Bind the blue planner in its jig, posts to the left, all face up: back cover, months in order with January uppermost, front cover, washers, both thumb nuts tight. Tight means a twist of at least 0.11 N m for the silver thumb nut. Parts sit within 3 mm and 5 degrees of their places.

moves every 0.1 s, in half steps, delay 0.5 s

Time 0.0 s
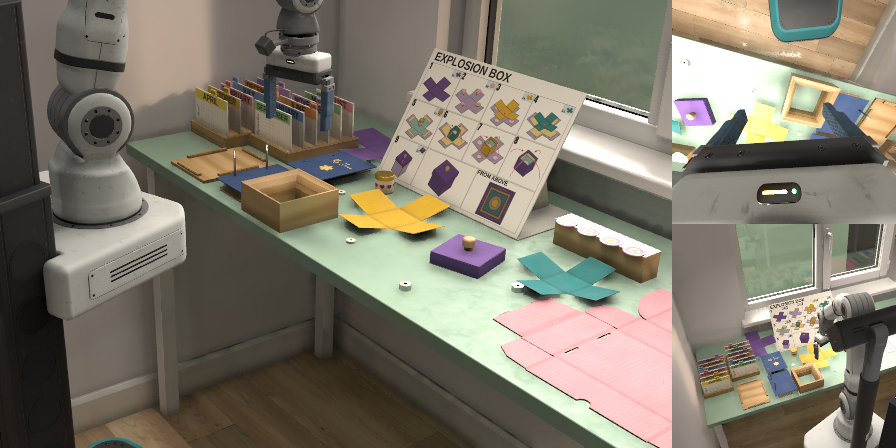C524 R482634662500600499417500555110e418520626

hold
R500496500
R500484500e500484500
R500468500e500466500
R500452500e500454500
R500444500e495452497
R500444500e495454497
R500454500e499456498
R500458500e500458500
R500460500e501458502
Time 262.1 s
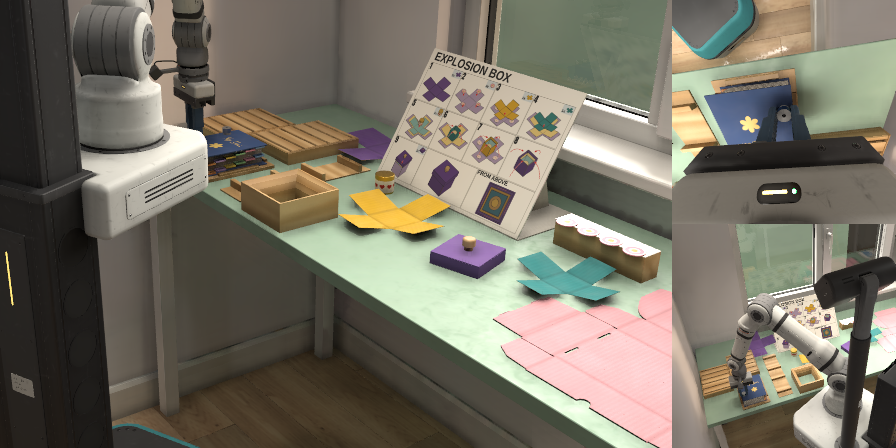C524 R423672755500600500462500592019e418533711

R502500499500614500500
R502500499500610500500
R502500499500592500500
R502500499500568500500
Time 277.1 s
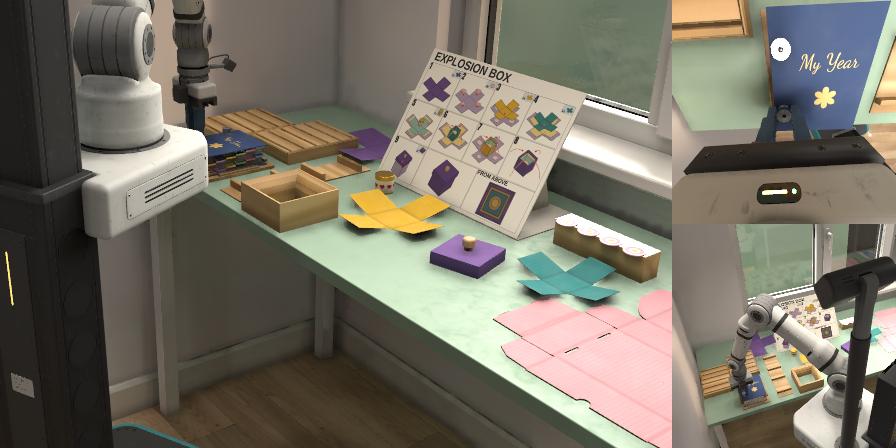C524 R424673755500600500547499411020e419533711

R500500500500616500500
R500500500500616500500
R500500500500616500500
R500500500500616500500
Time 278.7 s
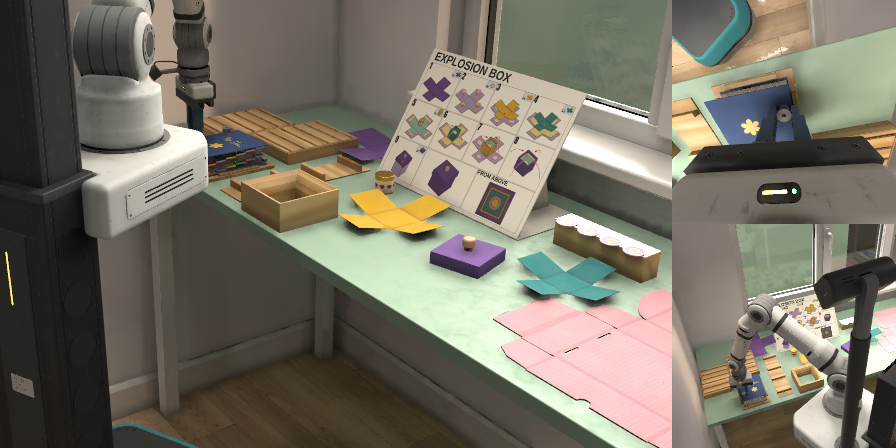C524 R424673755501600500470501595019e418533711

R500500500500600500500
R500500500500580500500
R500500500500548500500
hold
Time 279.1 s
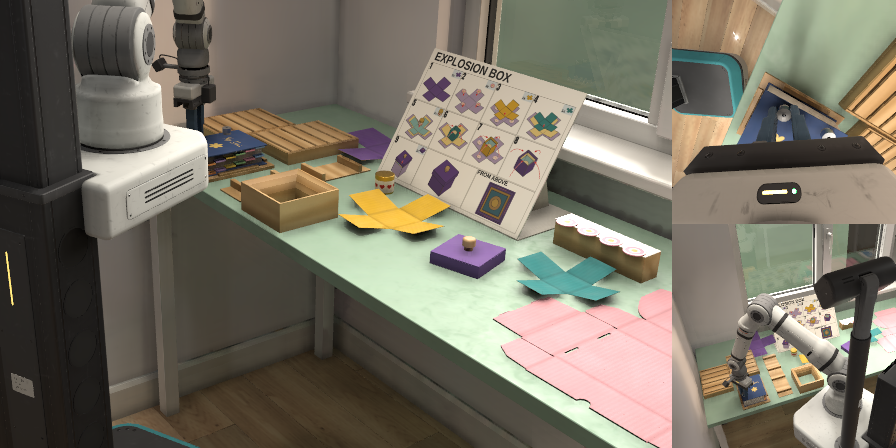C524 R424673755500600500549500587019e419533711

hold
hold
R500500500500516500500
R500500500500530500500
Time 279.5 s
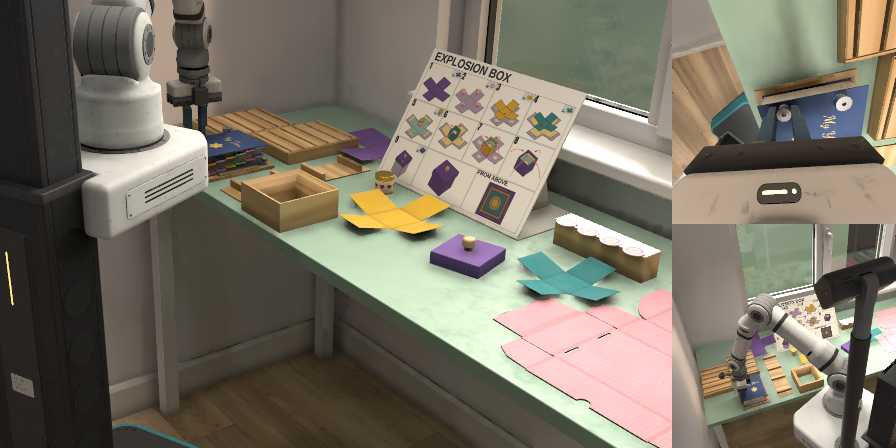C524 R424673755500600500592500540020e419533711

R500500500500536500500
R500500500500534500500
R500500500500524500500
hold
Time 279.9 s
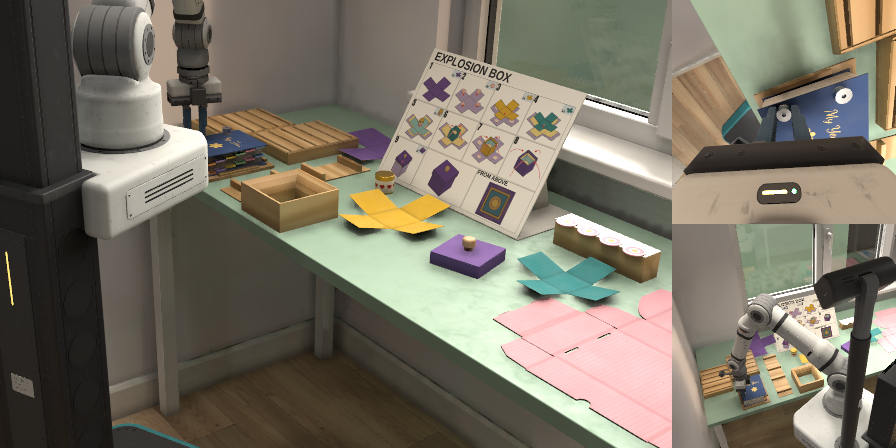C524 R424673755500600500593500536020e419533711

hold
hold
hold
hold
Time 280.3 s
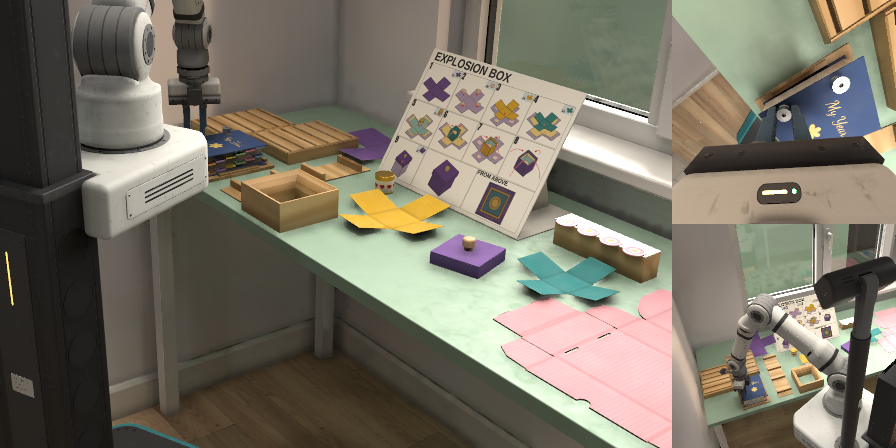C524 R424673755500600500599500513020e419533711

hold
hold
R500502500500500500510
hold
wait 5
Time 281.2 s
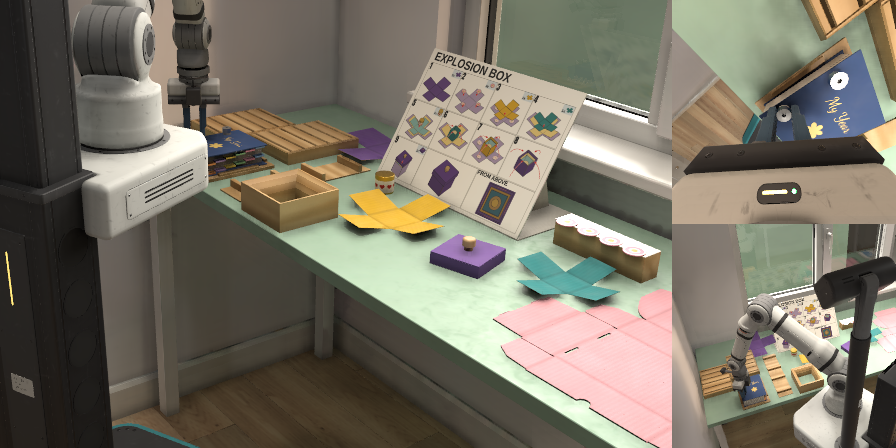C524 R424673755500600500599500511020e419533711

hold
R500486500
R500470500
R502446499
R502430493
R505416478
R510414458
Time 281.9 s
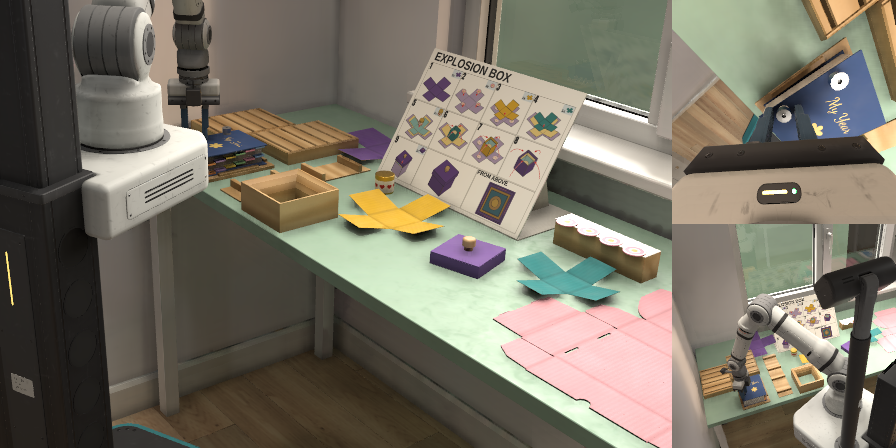C524 R424673755500600500599500511030e419533711

R516424438
R518438425
R517450423
R515456430
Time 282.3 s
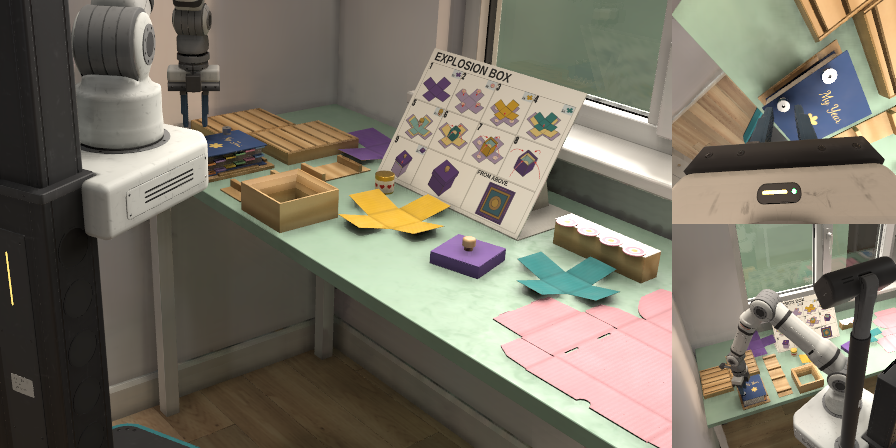C524 R424662754500600500599500511030e418523703

R512468449
R509478467
R503490485
hold
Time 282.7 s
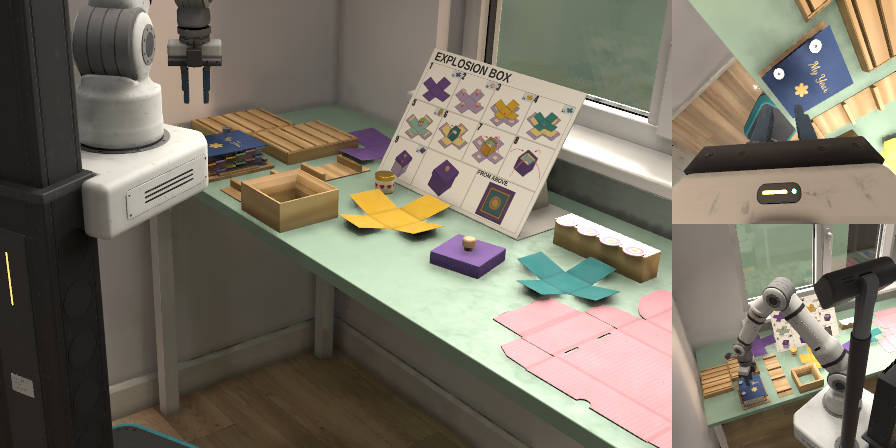C524 R427647741500600500599500511030e419510688

hold
hold
hold
hold
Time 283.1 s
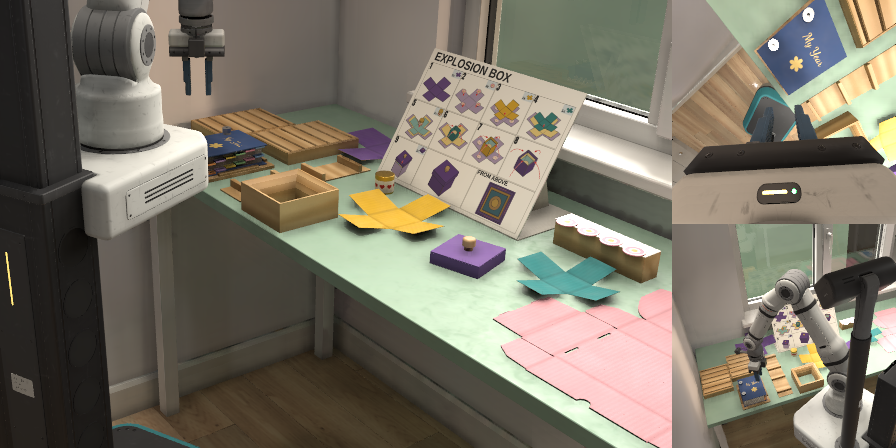C524 R429641731500600500599500511030e419506680

hold
hold
hold
hold
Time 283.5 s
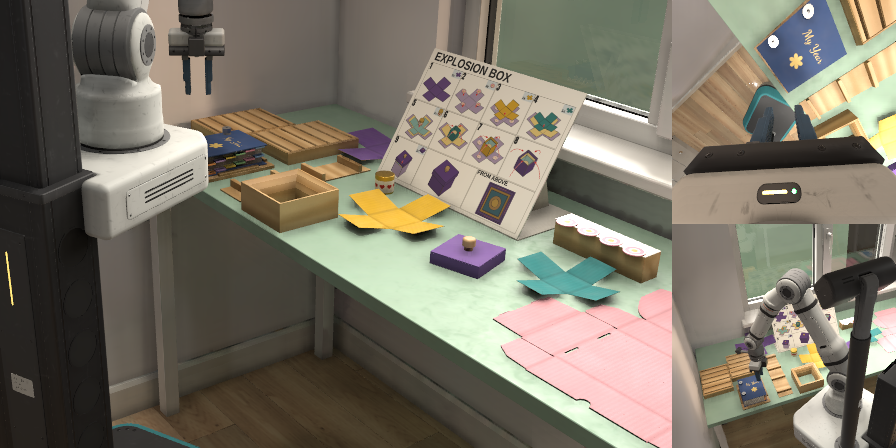C524 R429641731500600500599500511030e419506681

hold
hold
hold
hold
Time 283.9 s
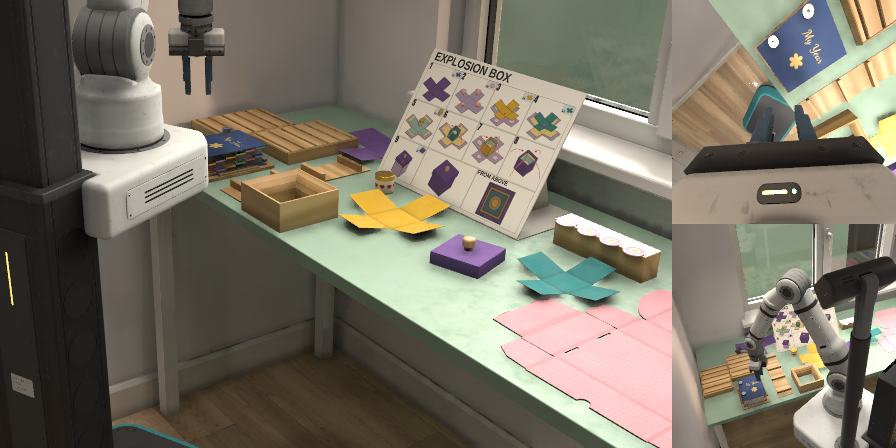C524 R429641731500600500599500511030e419506681

hold
hold
hold
hold
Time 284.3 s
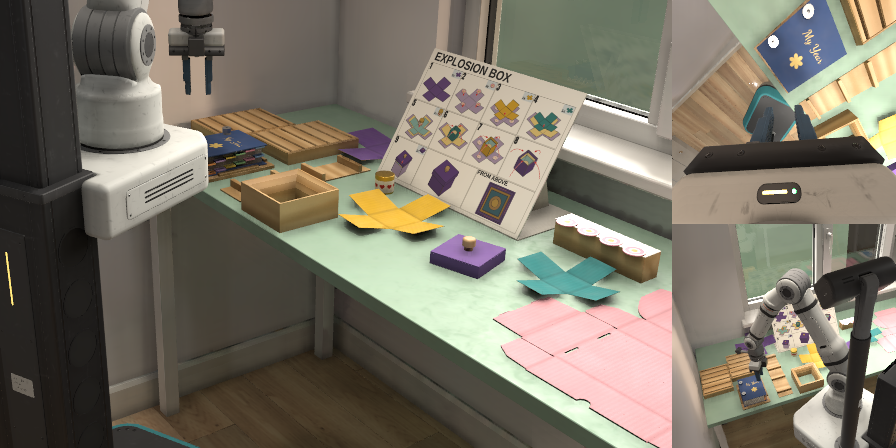C524 R429641731500600500599500511030e419506681

done
